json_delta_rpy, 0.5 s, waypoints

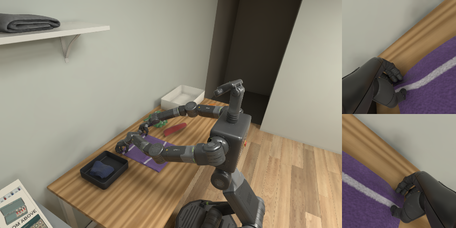R 711 -131 17, 3 0 -100, 100 -1 3, 32, tips 15 25 124, 21 70 125, 4 74 125, -13 70 122, -28 72 109. L 710 128 16, 3 0 -100, -100 1 -3, 24, tips 16 -31 122, 21 -67 124, 4 -72 124, -13 -70 121, -28 -72 109. Base. Camera -134 1012 1052, 40 -77 -50, -87 -48 5

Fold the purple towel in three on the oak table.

{"right": {"position": {"x": 0.7, "y": -0.4, "z": -3.4}, "rotation": {"roll": -0.1, "pitch": -0.1, "yaw": 0.0}, "grip": 0.11, "thumb": {"thumb_x": 1.0, "thumb_y": 11.9, "thumb_z": -1.7}, "index": {"index_x": -0.5, "index_y": -8.0, "index_z": -0.9}, "middle": {"middle_x": 0.0, "middle_y": -6.6, "middle_z": -1.0}, "ring": {"ring_x": 0.0, "ring_y": -6.9, "ring_z": 0.0}, "little": {"little_x": 0.6, "little_y": -6.4, "little_z": 0.0}}, "left": {"position": {"x": 0.7, "y": 0.6, "z": -2.6}, "rotation": {"roll": 0.1, "pitch": -0.1, "yaw": 0.0}, "grip": 0.11, "thumb": {"thumb_x": 0.4, "thumb_y": -5.4, "thumb_z": 0.3}, "index": {"index_x": 0.1, "index_y": 6.7, "index_z": 0.0}, "middle": {"middle_x": 0.0, "middle_y": 7.0, "middle_z": -1.0}, "ring": {"ring_x": 0.0, "ring_y": 8.7, "ring_z": 0.0}, "little": {"little_x": -0.1, "little_y": 8.4, "little_z": 0.0}}}
